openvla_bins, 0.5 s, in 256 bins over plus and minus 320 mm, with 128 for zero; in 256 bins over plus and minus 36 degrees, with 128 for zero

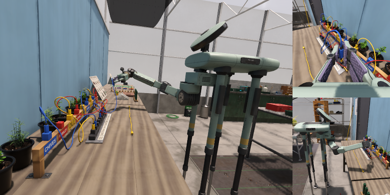R -260 -129 1221, -45 42 -78, -89 -15 44, 12. Base. Camera 1174, 8 -98 -16

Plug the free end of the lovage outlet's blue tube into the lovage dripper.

96 118 129 83 200 173 0 128 128 128
